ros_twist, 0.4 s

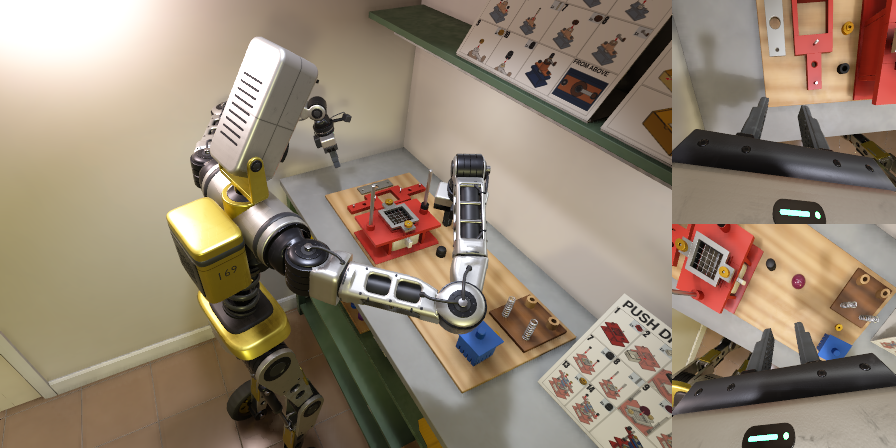R 455 -277 306, 26 14 -96, 50 -87 0, 30. L 515 278 184, 25 -15 -96, -50 -86 0, 42. Base. Camera -258 -700 987, 46 59 -66, 79 -62 0

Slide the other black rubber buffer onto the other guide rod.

right_twist: {linear: {x: 0.000, y: 0.000, z: 0.000}, angular: {x: 0.00, y: 0.00, z: 0.00}}
right_gripper: {position: 0.030}
left_twist: {linear: {x: 0.018, y: -0.137, z: -0.085}, angular: {x: -0.18, y: -0.23, z: -0.56}}
left_gripper: {position: 0.042}
cmd_vel: {linear: {x: 0.000, y: 0.000}, angular: {z: 0.000}}
